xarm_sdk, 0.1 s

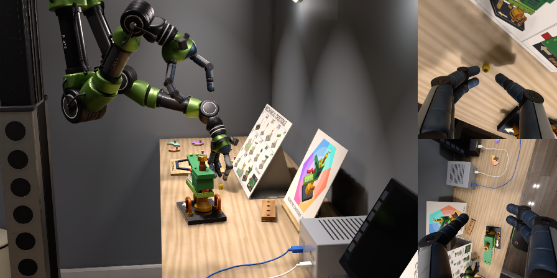R 423 -464 444, 33 -23 -91, -93 -26 -27, 65, tips 0 -42 145, 12 41 147, -12 41 146. L 549 76 55, 0 0 -100, 51 -86 0, 26, tips 0 22 146, 12 -21 146, -12 -21 146. Base. Camera 327 -1887 650, 9 97 -23, 100 -9 -1
right.set_servo_cartesian([423.2, -464.4, 444.1, -163.6, -17.5, -79.3])
right.set_gripper_position(441)
right.move_thumb(0.0, -41.8, 145.2)
right.move_index(11.5, 40.9, 146.5)
right.move_middle(-11.5, 40.6, 146.4)
left.set_servo_cartesian([549.5, 75.8, 55.4, -180.0, 0.1, 30.9])
left.set_gripper_position(178)
left.move_thumb(0.0, 22.3, 145.6)
left.move_index(11.5, -21.0, 146.3)
left.move_middle(-11.5, -21.3, 146.2)
base.move(0.0, 0.0, 0.0)

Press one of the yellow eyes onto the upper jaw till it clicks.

right.set_servo_cartesian([423.7, -464.5, 443.9, -163.6, -17.5, -79.3])
right.set_gripper_position(442)
right.move_thumb(0.0, -42.1, 145.2)
right.move_index(11.5, 41.7, 146.5)
right.move_middle(-11.5, 41.1, 146.4)
left.set_servo_cartesian([550.0, 75.5, 29.0, -180.0, 0.0, 30.9])
left.set_gripper_position(180)
left.move_thumb(0.0, 22.2, 145.5)
left.move_index(11.5, -21.3, 146.3)
left.move_middle(-11.5, -21.6, 146.3)
base.move(0.0, 0.1, 0.0)
